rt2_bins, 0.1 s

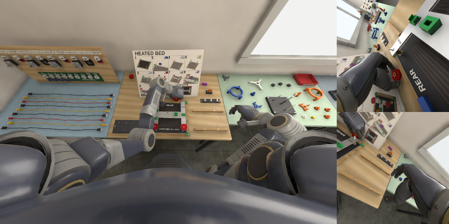R 321 -341 153, 0 0 -100, 100 0 0, 67, tips 15 5 124, 24 87 125, 6 88 125, -10 40 66, -21 40 59. L 546 -64 15, 31 -5 -95, 6 100 -3, 24, tips 13 -16 124, 15 -66 126, 6 -43 74, -10 -40 67, -21 -39 60. Base. Head 0 63. Camera 95 -1 684, 45 0 -89, 0 -100 0

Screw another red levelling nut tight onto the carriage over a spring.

0 128 128 128 128 128 128 77 128 128 128 128 128 128 128 128 128 128 128 128 128 128 128 128 128 128 128 128 128 231 128 125 128 128 129 127 128 128 127 128 128 127 128 128 127 128 128 128 128 128
